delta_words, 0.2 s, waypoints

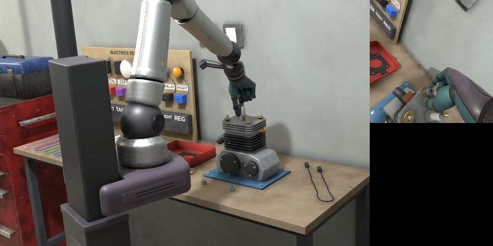R 153 432 1725, 0 100 -2, 41 2 91, 15, tips 15 26 125, 15 68 125, 7 44 74, -10 40 66, -21 39 59. Base. Camera 1451, -2 26 97, 100 7 0

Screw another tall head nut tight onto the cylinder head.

R up 2 away 2 tipaway 1 ccw 26t500500500i499499500m500500500r500500500l501500500 B500500500
